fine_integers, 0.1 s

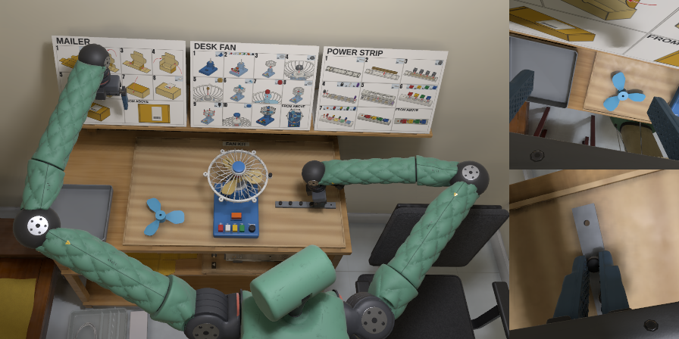R 574 -177 51, 0 -31 -95, -100 1 0, 11. L 706 585 429, 0 0 -100, 0 -100 0, 110. Camera -361 220 1762, 53 -7 -85, -2 -100 7
57445,-17731,5119,20401,-20636,3219,1132,70622,58501,42947,31397,3,-25,11000

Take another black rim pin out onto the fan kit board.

57571,-17753,4801,20397,-20636,3215,18,70646,58510,42928,31406,6,-13,11000
